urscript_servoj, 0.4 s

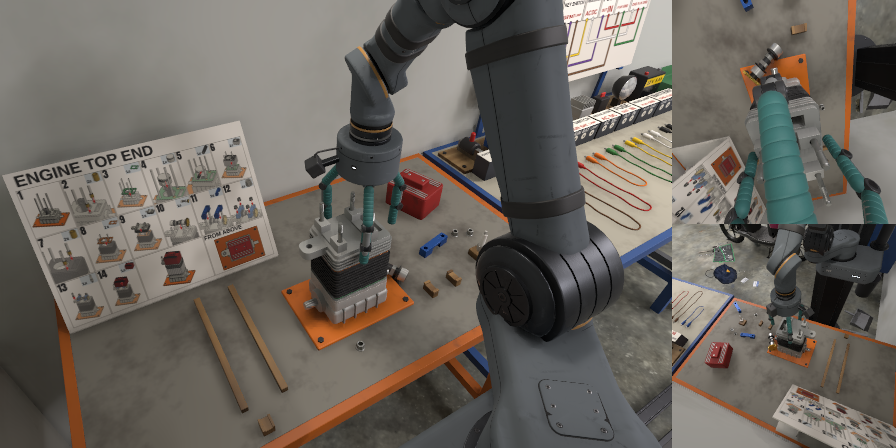R joints 37 -35 24 115 -11 47 44, 516 -99 166, 1 1 -100, -86 -52 -1, 122. Torso joints 790. Base. Camera 36 242 684, 65 -39 -65, -50 -87 2
servoj([0.6398, -0.6127, 0.4190, 2.0089, -0.1969, 0.8225, 0.7704])
rq_move(11)
set_torso([0.790])
set_base([0.000, 0.000, 0.0000])

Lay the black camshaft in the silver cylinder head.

servoj([0.6192, -0.5772, 0.2898, 1.8749, -0.2988, 1.1361, 0.6177])
